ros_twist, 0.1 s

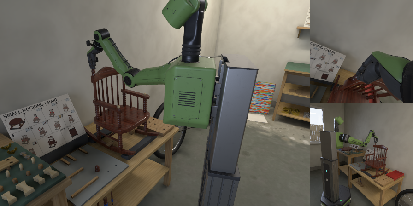R 646 -401 522, 1 0 -100, 81 -59 0, 0, tips 15 41 124, 24 50 125, 6 49 125, -10 40 66. Base. Camera 17 767 838, 18 -90 -39, -98 -21 3

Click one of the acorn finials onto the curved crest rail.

twist: {linear: {x: -0.002, y: 0.005, z: -0.036}, angular: {x: 0.00, y: 0.00, z: -0.05}}
gripper: {position: 0.000}
thumb: {thumb_x: -0.004, thumb_y: -0.027, thumb_z: 0.011}
index: {index_x: 0.000, index_y: 0.000, index_z: 0.000}
middle: {middle_x: 0.000, middle_y: 0.000, middle_z: 0.000}
ring: {ring_x: 0.000, ring_y: 0.000, ring_z: 0.000}
cmd_vel: {linear: {x: 0.000, y: 0.000}, angular: {z: 0.00}}
